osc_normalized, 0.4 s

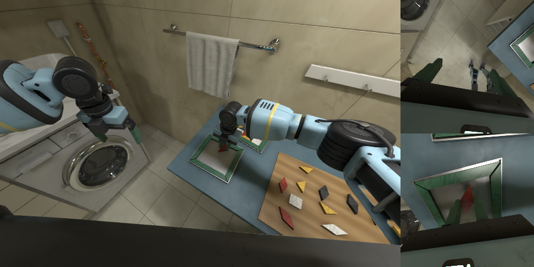R 556 -85 830, 1 -1 -100, -47 -88 0, 29. L 432 286 1011, 0 0 -100, 0 -100 0, 110. Base. Camera 170 5 1355, 66 4 -75, 7 -100 0

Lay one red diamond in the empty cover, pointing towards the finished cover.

[0.001, -0.004, -0.082, 0.013, 0.015, 0.000, 0.59, 0.000, 0.000, 0.000, 0.000, 0.000, 0.000, -1.00, 0.000, 0.000, 0.000]
